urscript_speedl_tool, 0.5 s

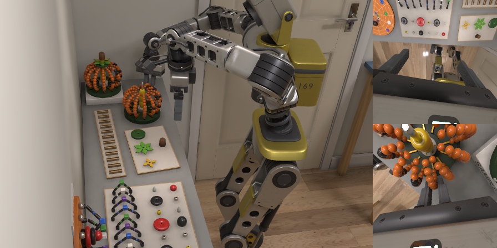R -103 1076 1691, -4 99 -13, -95 0 32, 14. L 13 752 1106, 0 100 0, -2 0 100, 110. Base. Camera 1160, 3 60 80, 100 -5 0

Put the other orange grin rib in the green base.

speedl(in_tool([-0.001, 0.000, 0.008, 0.00, 0.00, 0.00]), a=5) # right
rq_move(187) # right
speedl(in_tool([0.000, 0.000, 0.000, 0.00, 0.00, 0.00]), a=5) # left
rq_move(0) # left
set_base([0.000, 0.000, 0.000])
